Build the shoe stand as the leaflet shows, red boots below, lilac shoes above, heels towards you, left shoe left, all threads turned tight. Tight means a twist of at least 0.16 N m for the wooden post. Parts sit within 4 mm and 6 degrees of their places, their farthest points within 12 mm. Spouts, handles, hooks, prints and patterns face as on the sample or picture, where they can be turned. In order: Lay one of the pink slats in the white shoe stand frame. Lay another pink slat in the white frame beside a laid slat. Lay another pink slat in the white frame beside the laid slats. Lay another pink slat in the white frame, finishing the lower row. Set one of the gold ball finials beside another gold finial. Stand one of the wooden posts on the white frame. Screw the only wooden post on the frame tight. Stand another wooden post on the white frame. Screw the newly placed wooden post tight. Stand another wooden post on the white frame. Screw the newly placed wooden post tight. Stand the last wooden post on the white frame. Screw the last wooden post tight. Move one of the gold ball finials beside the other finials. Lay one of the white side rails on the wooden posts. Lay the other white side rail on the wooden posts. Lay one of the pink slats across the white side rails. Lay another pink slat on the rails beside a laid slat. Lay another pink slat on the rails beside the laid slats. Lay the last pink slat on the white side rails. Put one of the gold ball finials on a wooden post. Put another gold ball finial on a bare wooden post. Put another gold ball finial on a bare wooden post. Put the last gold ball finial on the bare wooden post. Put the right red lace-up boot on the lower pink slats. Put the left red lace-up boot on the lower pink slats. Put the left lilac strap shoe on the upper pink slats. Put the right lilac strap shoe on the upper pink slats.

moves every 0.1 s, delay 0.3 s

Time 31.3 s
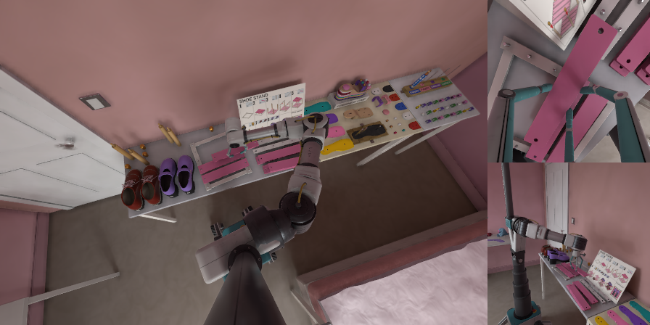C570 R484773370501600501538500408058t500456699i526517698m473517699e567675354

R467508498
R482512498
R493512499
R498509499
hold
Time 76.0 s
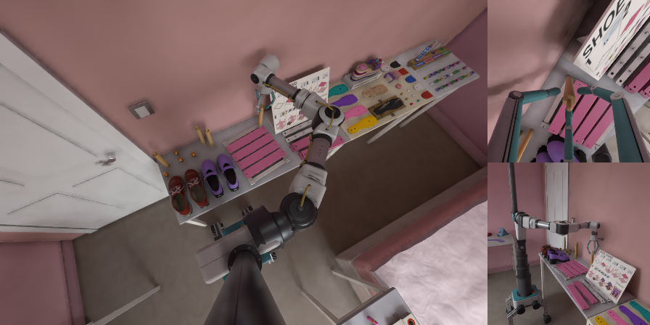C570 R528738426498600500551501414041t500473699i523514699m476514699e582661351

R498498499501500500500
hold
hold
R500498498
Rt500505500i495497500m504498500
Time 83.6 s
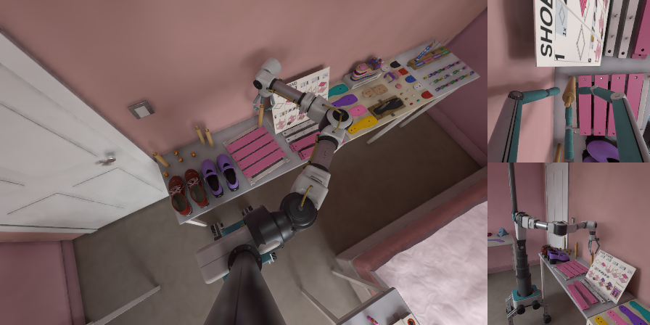C570 R528737426496600508504508400042t500472700i523514699m476514700e588660348

hold
R500499498500501500500t500506500i496497500m505497500
R500499498500503500500t500511500i491494500m510494500
R500499498500505500500t500511500i490494500m510494500
R500498498500508501500t500504499i494497499m506497499
R499498498500517501500t500508497i489494496m511493496
R499499498499528502500t500514495i483491493m517490492
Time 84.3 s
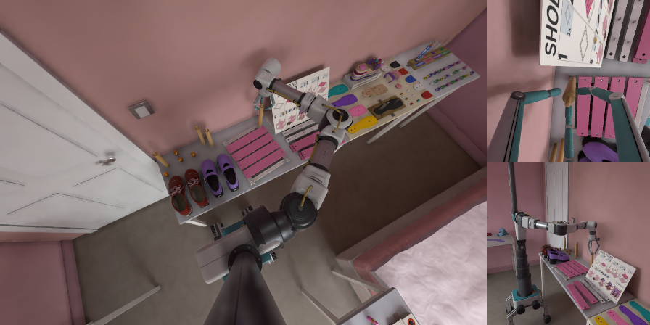C570 R528737426496600508505508400026t500481700i517510699m483510700e588660348

R499498499498544503500m517490493e498499501
R500498499498557505500
R500498499497566505500m515490494
R500498498497570506500t500512496i483492494m515489494
R499498498497571506500
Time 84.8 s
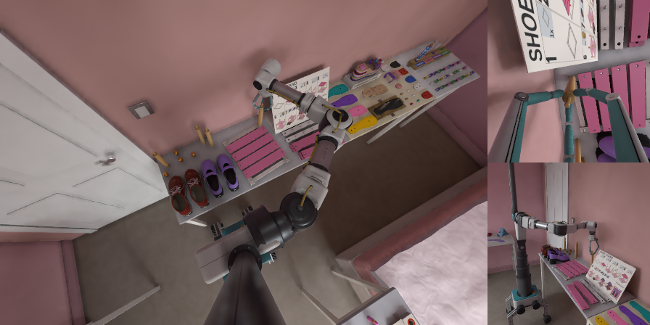C570 R528737426496600508476506403021t500483699i515508699m486509699e588661347

R499498498497571506500e499500501
R499498498497571505500
R499498498497572505500
R499498498497572506500
R499498498497572506500t500511497m517489493
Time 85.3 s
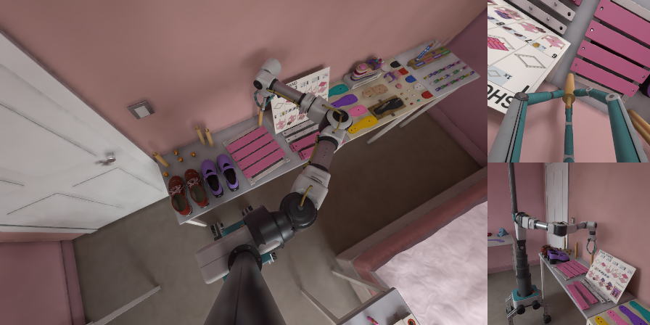C570 R528737426496600508407499464021t500483698i515508699m485509699e588661347

R499498499497572506500e499501500
R499498499497572506500
R499498499498572506500
R499498498498572506500
R499498499498571506500e500503500
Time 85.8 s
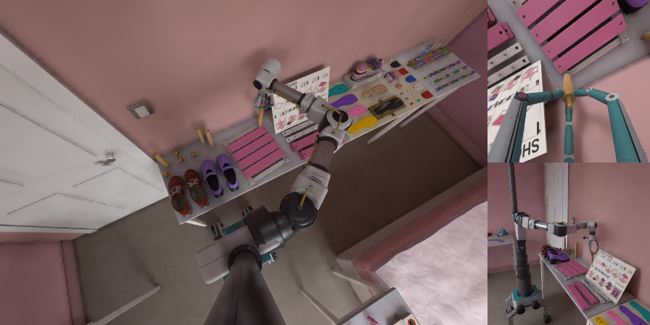C570 R528737426496600507427492568021t500484698i515509699m485509699e588661347

R499498499497571506500
R499498499497572506500
R499498499497572506500e499500501
R500498499497572505500
R500498498498572505500
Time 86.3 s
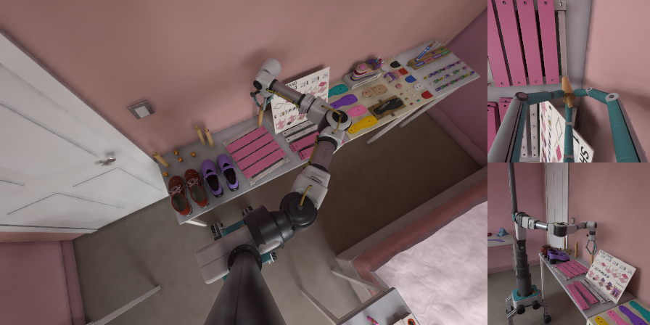C570 R528737426496600508509493599021t500484698i515509699m485509699e588662347

R500498498498572505500
R499498498498572506500
R499498498498572506500e500501500
R499498499498568506500
R500498499498549504500
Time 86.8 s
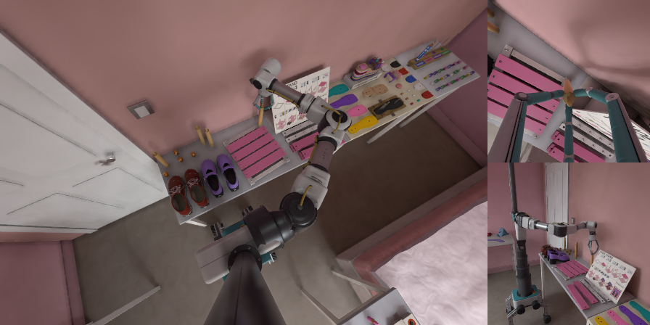C570 R528737426496600508593501536021t500483699i515508699m486509699e588663347

hold
R500498498500511501500
hold
hold
hold
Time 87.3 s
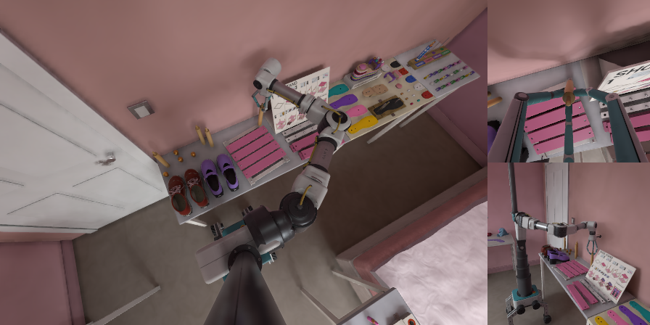C570 R528737426496600507593507465021t500483699i515508699m485509699e588663347

R499498499
R499498499500499500500t500506498i491496497m508494497
R499498499500497500500t500499500i500500501m500500501
R499498499500495500500i501500500m499500500
R499498498501492499500t500499500i501501500m499501500
R500499498501485499500t500498500i502501499m499501499
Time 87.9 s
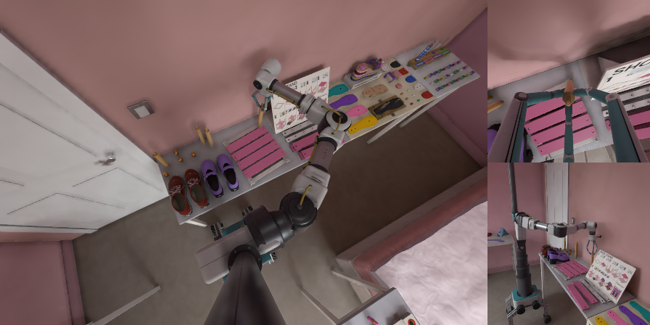C570 R528737426496600508593507464022t500483699i515508699m485509699e588663347

R500499498501476498500t500497500i502501500m498501500
R500499498502462497500t500493500i506504500m494504500
R499499498502448496500t500494500m494504500
R499498498503437495500e499497501
R500498499503432495500t500498500i502501500m498501500
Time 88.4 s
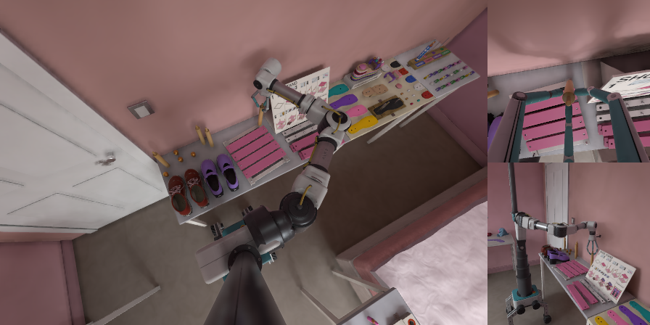C570 R528737426496600508599505489031t500477699i519511699m481511699e588663347

R500498499503430495500
R500499498503429494500
R499499498503428494500e499499500
R499498498503428494500
R499498499503428495500
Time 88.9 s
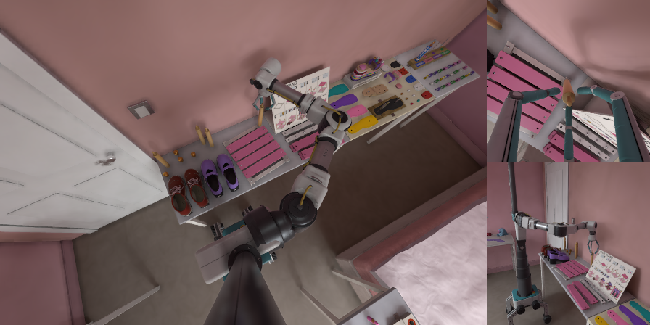C570 R528737426496600507575498566041t500473699i524513699m477514699e588663347

R499498499503429495500
R500499499503429495500e500498500
R500499498503429494500
R500498498503428494500
R499498498503428494500
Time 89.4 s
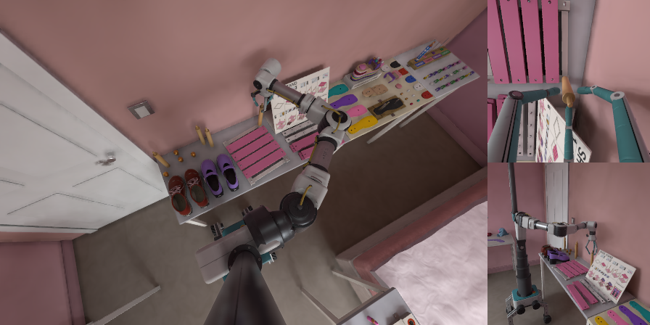C570 R528737426496600507474492596041t500473699i524513699m477514699e588662347

R499498499503428495500e499496501
R499498499503428495500
R500498499504429495500
R500498498504429494500
R500499498504429494500
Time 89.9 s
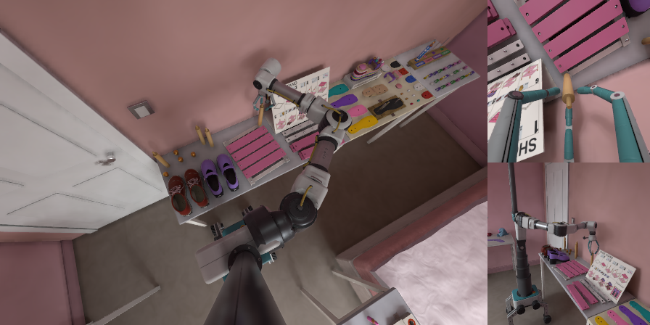C570 R528737426496600507408493538041t500473699i524513699m477514699e588661347

R499499498503428494500e498498501
R499498499503428494500
R499498499503428494500
R500499498503428494500
R500499498503429494500
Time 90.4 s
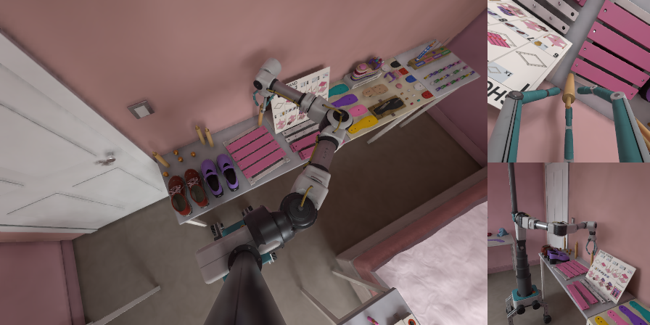C570 R528737426496600508425502434041t500473699i524513699m477514699e588660347

R500498498503441496500e500499500
R499498498502462497500
hold
hold
hold
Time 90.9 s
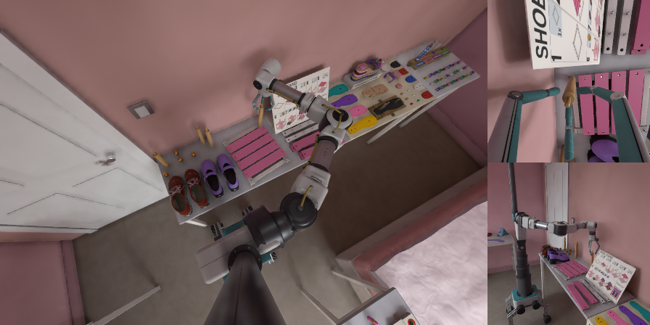C570 R528737426496600508500508400041t500473699i524513699m477514699e588661348

hold
R500498499500501500500t500502500i497499500m502499500
R500498499500502500500t500507500i493496500m507496500
R500498499500505501500t500511500i490494500m510494500
R499498498500508501500t500502501i499499500m501499500
R499499498499517502500t500504499i493496498m506496498
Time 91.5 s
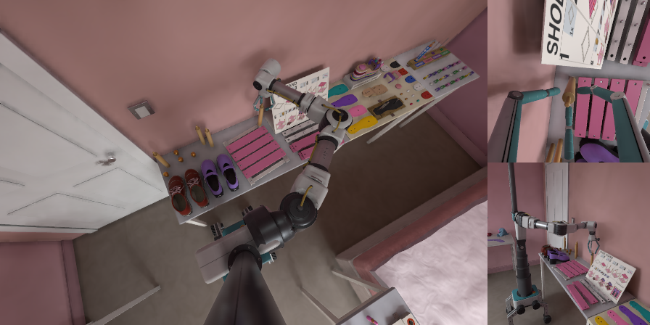C570 R528738426496600508509508401039t500474699i522513699m478513699e588661348

R499499498499528502500t500508497i487493495m512493495
R500499499498544503500t500514495i481489493m518489493
R499498499498557504500t500511497i484492495m514491495e499499501
R500498499497566505500
R500498499497570506500m513490495
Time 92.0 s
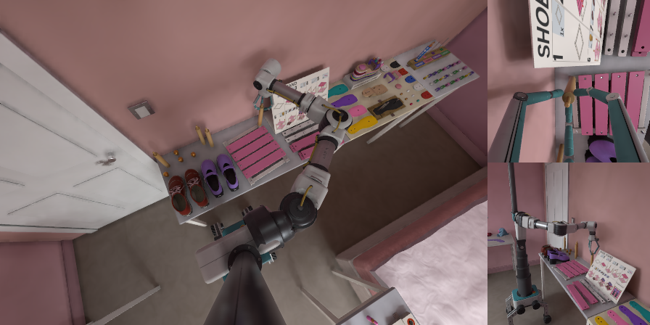C570 R528738426496600508487507401022t500482698i516508699m485509698e588661348

R500498498497572506500i483493494
R499498498497572506500i482493494m514489495
R499498498497572505500t500510497e499501500
R499498499497572505500i482493494m515488494
R499498499497572506500t500511497i482493493m516488493
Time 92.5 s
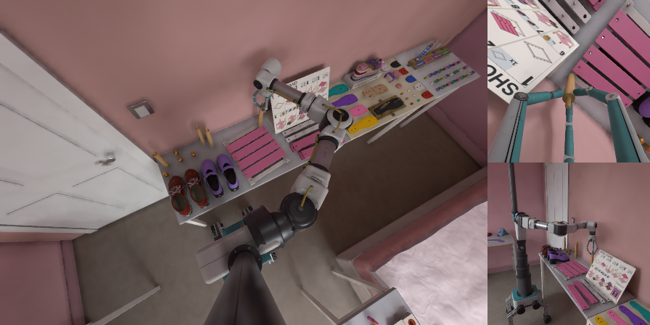C570 R528737426496600508412500452021t500483698i516507699m486510699e588661347

R500498499497572506500i481493493
R500498498497573506500e500503499
R500499498497573506500
R499499498497572506500
R499499499497572506500e499500501
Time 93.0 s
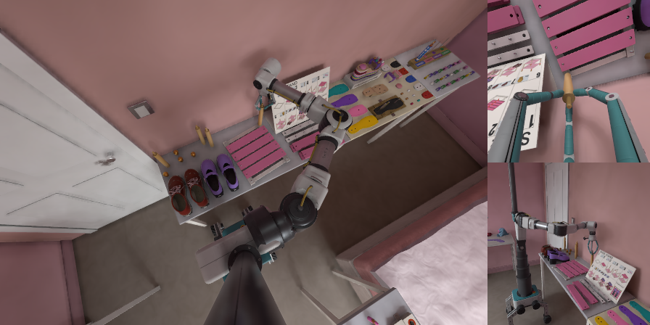C570 R528737426496600508413493549021t500483698i515508699m486509699e588661347

R499499499497572506500
R499498499497572505500
R500498498497572505500
R500499498498572505500
R499499498498572506500e500503500
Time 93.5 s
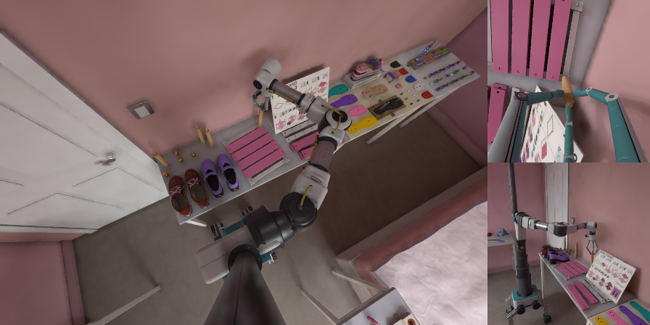C570 R528737426496600507487492599021t500483698i515508699m486509699e588662348

R499499498498573506500
R499499499498573506500
R499499499497572506500
R499499499497572506500e499503500
R499498499497568505500
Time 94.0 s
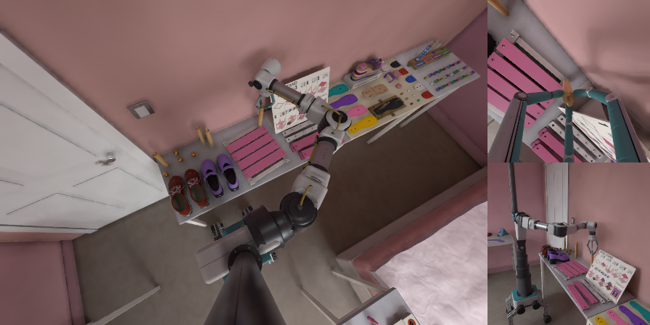C570 R528737426496600508578498563021t500483698i515508699m486509699e588663347

R499498498498550504500
hold
hold
R499498499501503500500
hold
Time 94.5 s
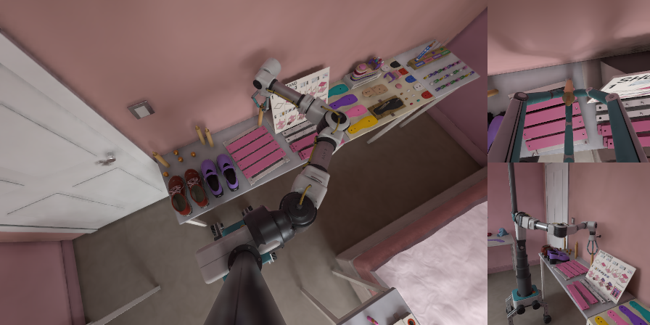C570 R528737426496600507595506469021t500483699i515508699m486509698e588664347

hold
hold
R499499499500498500500t500506498i491495497m508494497
R500499499500496500500t500499500i500500501m501500500
R500499498501493500500i501500500m499500500
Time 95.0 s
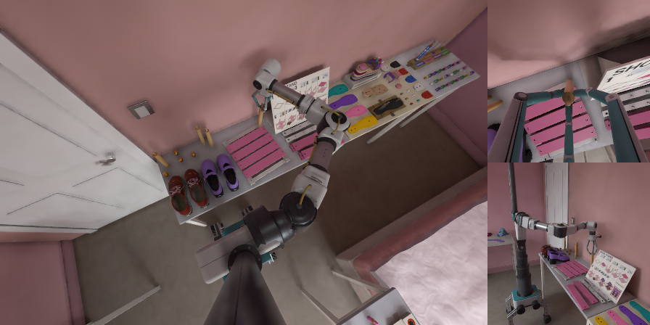C570 R528737426496600508593506464021t500483699i515508699m486509698e588664347

R500499498501490499500t500498500i501501500m499501500
R500499498501481499500t500498500i502501499m499501500
R499499499501470498500t500497500m498501500e499496501
R499498499502455497500t500494500i506503500m494503500
R500498499503442495500i506503500
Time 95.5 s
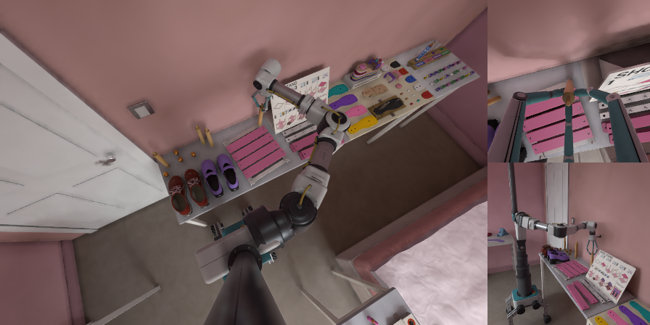C570 R528737426496600508597506475026t500480699i517510699m483510699e588664347

R500498498503434495500t500496501
R500498498503430494500m498501501
R499498498503429494500e499499500
R499498498503428494500
R499499498503428495500i501500501
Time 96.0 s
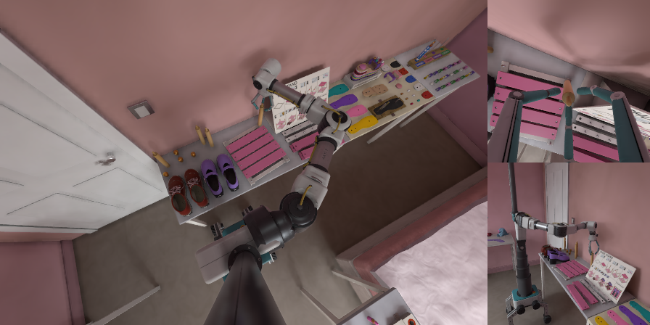C570 R528737426496600508586500550040t500473700i523513699m477513699e588663347

R499499498503428495500e500499500
R500499499503428495500
R500498499503428494500
R500498498503428494500e499497501
R499498498503428494500
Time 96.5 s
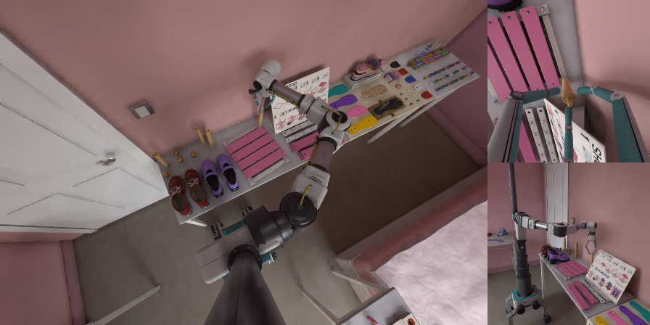C570 R528738426496600508513493599042t500473700i524513700m476514700e588663347

R499498498503428494500
R500498499503428494500
R500499499503428494500e499499500
R500499499503428494500
R499498498503427495500
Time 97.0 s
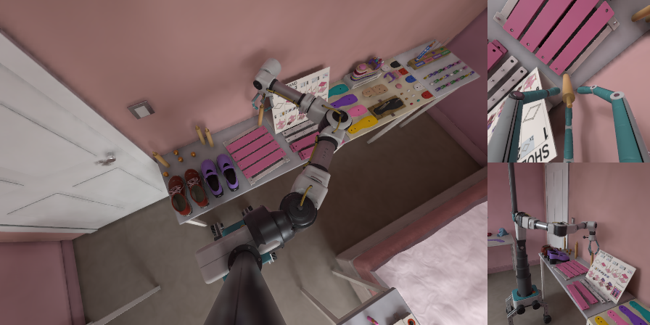C570 R528737426496600508416492554042t500473700i524513700m476514700e588662348

R499498498503427495500e500498500
R500499498503428495500
R500498499504428494500
R499498499504428494500
R499498498504428494500e499498501
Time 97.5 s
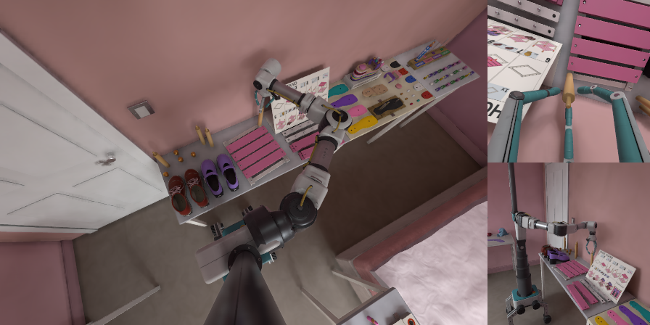C570 R528738426496600507410499456042t500473700i524513700m476514700e588661348

R499498498503428494500
R499498498503432495500
R500499498502451496500
R500499498501472498500
hold
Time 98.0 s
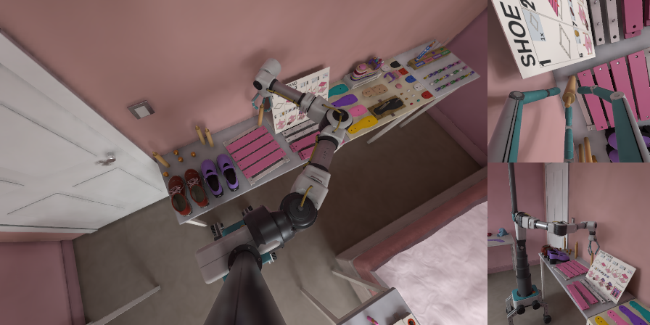C570 R528737426496600508489507401042t500473700i524513700m476514700e588660348

hold
hold
hold
R499498499500501500500t500506500i494497500m506497500
R499499499500503500500t500512500i489494500m510494500
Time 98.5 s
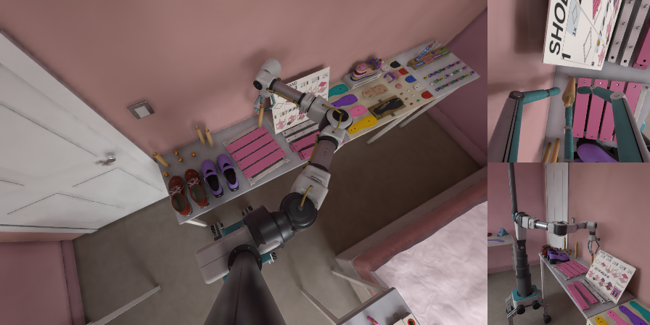C570 R528738426496600507514508401042t500473700i524513700m476514700e588660348

R499499499500505500500t500504499i495497499m505497499
R499499499500508501500t500509497i489494496m511494496
R499498499500517501500t500504499i496498499m504498499
R500498499499528502500t500509498i489494497m510494497e499498501
R500498498498544503500t500513496i483491494m516489494
R500498498498558505500t500514496i480490493m517488493
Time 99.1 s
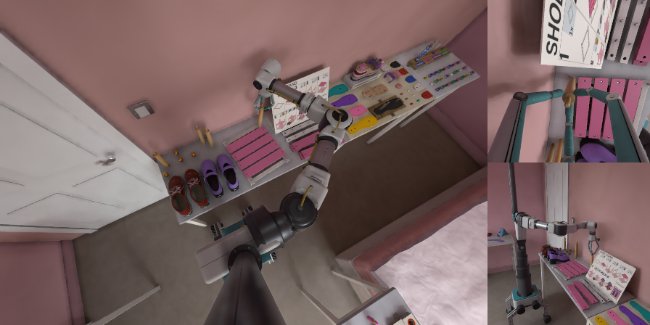C570 R528738426496600508505508400023t500483699i516509699m485510699e588661348

R500498498497567505500
R499498498497571506500i481491493
R499498498497572506500m517488493e498502501
R499498498497572506500
R499498499497573505500
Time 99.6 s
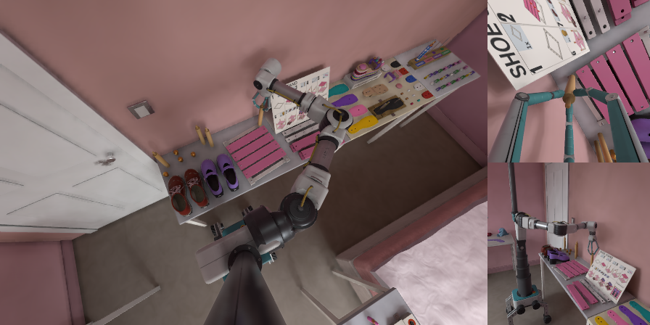C570 R528737426496600508433503426021t500484699i515508699m486509699e588660347

R499498499497573506500e498500502
R499498499497573506500
R499498499497573506500
R499498499497573506500
R499498499497573506500i480492493
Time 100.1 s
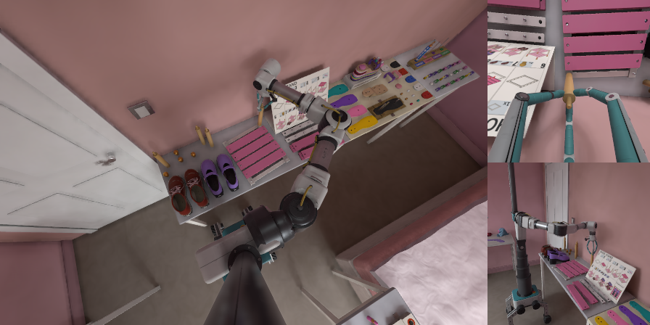C570 R528737426496600507402495518021t500484699i515508699m486509699e588661348

R499498499498573506500e500502500
R499498499498573506500
R499498499498573506500
R499498499497573506500
R499498499497573506500e499503500
